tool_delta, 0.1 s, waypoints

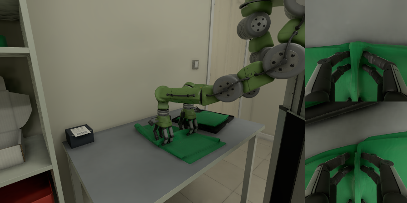R 199 414 884, 0 100 0, 58 0 -82, 25, tips 19 -22 146, 18 19 146, -18 18 146, -18 -18 146. L 47 415 780, -1 100 1, -57 -1 82, 30, tips 18 25 146, 18 -21 145, -18 -20 145, -18 24 145. Base. Camera 1232, -1 24 97, 100 2 0

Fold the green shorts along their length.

R498500483500500500501t500500500i500502501m500502501r500498501 L500498485501500500501t500499500i500498500m500497501r500502501 B500500500
